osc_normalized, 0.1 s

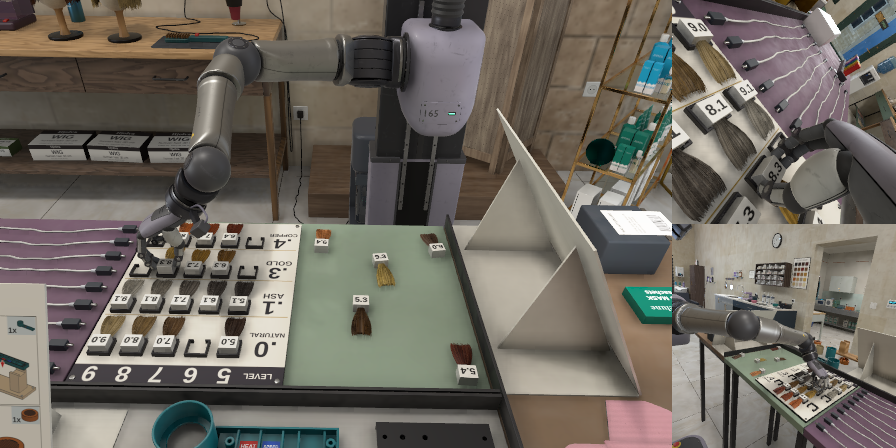R 472 -519 895, -2 1 -100, 3 -100 -1, 23, tips 13 22 104, 20 57 105, 5 56 105, -8 35 50. Base. Camera 1108 -225 1433, -82 0 -58, -1 100 1

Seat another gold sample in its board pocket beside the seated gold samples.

[-0.002, 0.000, -0.007, 0.000, 0.000, 0.000, 0.81, 0.006, -0.019, 0.006, 0.001, 0.008, 0.003, 0.000, 0.013, 0.006, 0.000, 0.000, 0.000, 0.000, 0.000, 0.000]
